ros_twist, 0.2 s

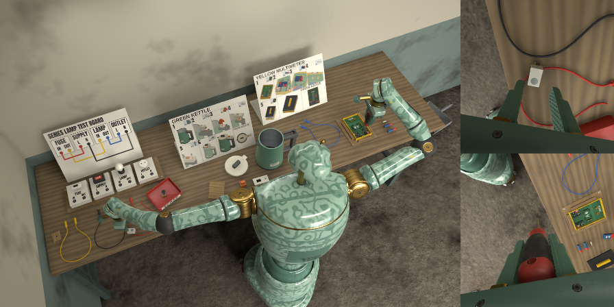R 350 -389 419, 0 0 -100, 100 -2 0, 32. L 183 784 85, 0 0 -100, 99 -15 0, 36. Base. Camera -588 352 1862, 52 -6 -85, -17 -99 -3

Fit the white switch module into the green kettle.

right_twist: {linear: {x: 0.000, y: 0.000, z: 0.000}, angular: {x: 0.00, y: 0.00, z: 0.00}}
right_gripper: {position: 0.000}
left_twist: {linear: {x: -0.005, y: -0.004, z: -0.047}, angular: {x: 0.00, y: 0.00, z: 0.00}}
left_gripper: {position: 0.036}
cmd_vel: {linear: {x: 0.000, y: 0.000}, angular: {z: 0.00}}
